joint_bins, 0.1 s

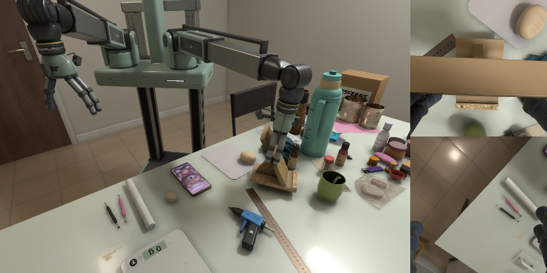R joints -16 102 239 0 -102 -74, 670 7 306, 0 0 -100, 0 100 0, 126, tips 0 -75 146, 12 74 147, -12 74 147. L joints 41 88 270 3 -92 -52, 564 602 138, -2 -10 -100, -98 19 0, 86, tips 0 53 146, 12 -51 147, -12 -51 147. Torso joints 651. Camera 1184 501 546, -85 -17 -51, -18 98 -3

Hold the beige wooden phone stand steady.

128 128 128 128 128 128 255 128 128 128 128 128 128 128 128 128 128 128 127 129 131 153 144 128 128 128 128 128 128 128 128 128 128
